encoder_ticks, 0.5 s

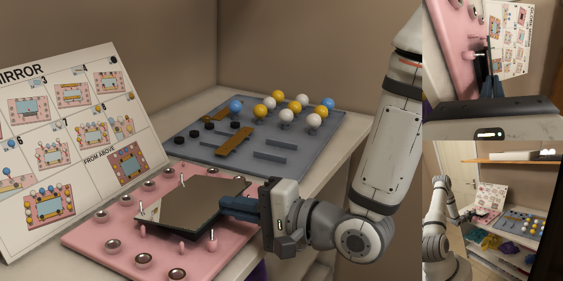R joints -40 55 116 43 -74 -97, 622 279 67, 99 -3 -16, 16 0 99, 5. Torso joints 510. Base. Camera 315 833 475, 48 -78 -41, -85 -52 0
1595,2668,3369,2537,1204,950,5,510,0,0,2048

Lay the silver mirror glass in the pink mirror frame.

1595,2692,3358,2533,1188,962,0,510,0,0,2048
